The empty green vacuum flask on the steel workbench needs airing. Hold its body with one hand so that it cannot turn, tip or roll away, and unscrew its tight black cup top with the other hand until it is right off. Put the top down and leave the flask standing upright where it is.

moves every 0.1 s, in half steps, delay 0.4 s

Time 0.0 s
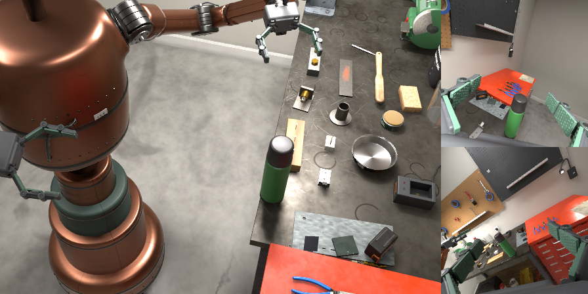C552 R421739421599507487486530406138e313809426 L560736514517513402401505484138e495786616

hold
R500494500e494492500 L500494500
R500482500e484472497 L500480500e501484498
R497462501e476448496 L499462502e501468498
R497446501e473430491 L497446501e503452497
R497434501e478420486 L497434501e507442499
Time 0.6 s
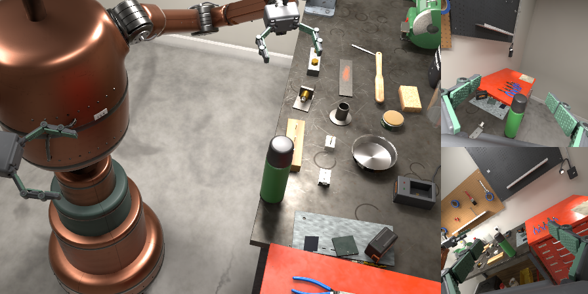C552 R421738421599507487486530406138e313809426 L560736514517513402401505484138e495786616

R500438500e481426490 L498438499e506442500
R501442498e483432495 L501442498e504446500
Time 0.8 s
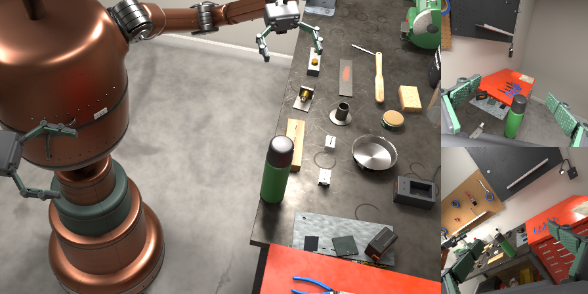C552 R421737421599507487486530406138e312808426 L560735514517513402401505484138e495785616

R501448498e483438499 L501448498e502448501
R500454500e481442505 L500452500e499454497
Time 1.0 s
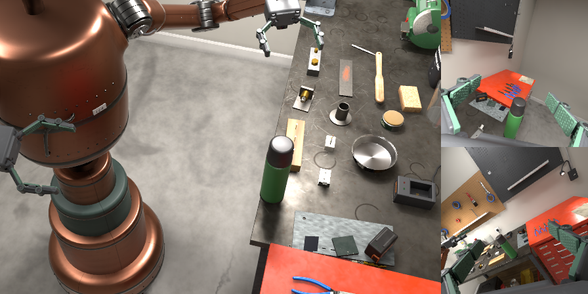C552 R421732421599507487486530406138e310802425 L560730515517513402401505484138e496782615

R499468502e479454515 L500468500e494464498
Re481474514
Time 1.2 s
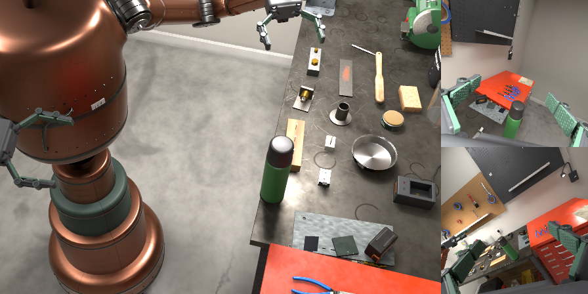C552 R421726421599507487486530406138e308795424 L559724515517513402401505484138e497776615

R498496499
hold
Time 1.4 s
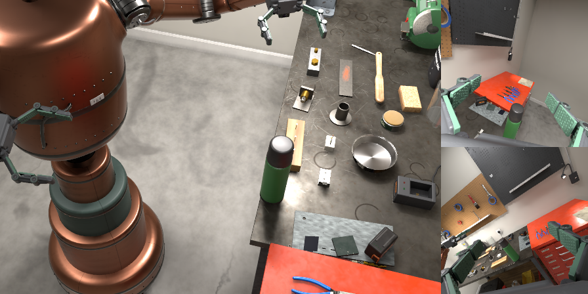C552 R421721421599507487486530406138e307789424 L560719514517513402401505484138e497772615

hold
hold
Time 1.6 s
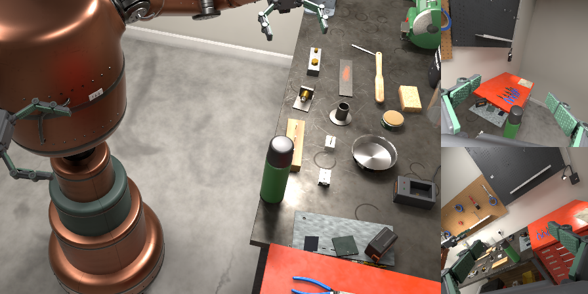C552 R421719421599508487486530406138e305784424 L560717514517513402401505484138e497768615

hold
R518514510498498504472 L495516481500500500472
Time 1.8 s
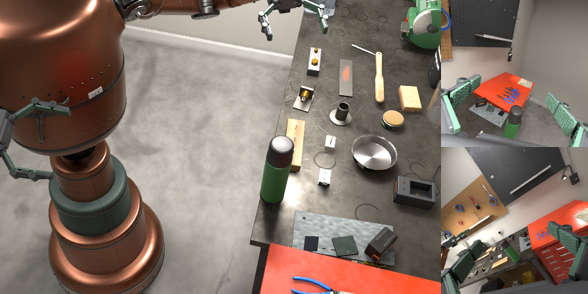C552 R421719421599508487486530406138e303783426 L560717514517513402401505484138e496767615

R539532521496498505500 L494538458
R564556534494496508500 L491564433505500498500
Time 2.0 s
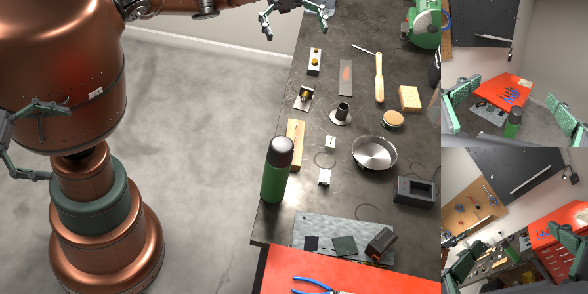C552 R421719421599507487486530406138e303783426 L560717514517513402401505484138e496767615

R581570541493496512500 L490576422513502495500
R587576545492494514500 L489576424524504489500
R589578546492494514500 L488570430535506484500
